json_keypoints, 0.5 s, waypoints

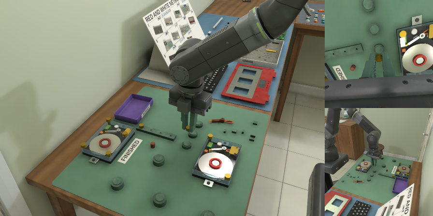R 531 -38 77, 0 0 -100, -99 13 0, 13. Base. Camera 320 574 616, 35 -73 -59, -91 -42 -2
{"arm": {"points": [530.4, -38.3, 197.0, 547.3, -40.3, 77.1, 514.3, -36.1, 77.0]}, "base": [0.0, 0.0, 0.000]}

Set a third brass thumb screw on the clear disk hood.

{"arm": {"points": [419.7, -31.5, 194.5, 425.2, -23.3, 74.4, 413.5, -39.8, 74.5]}, "base": [-0.2, 0.1, 0.000]}
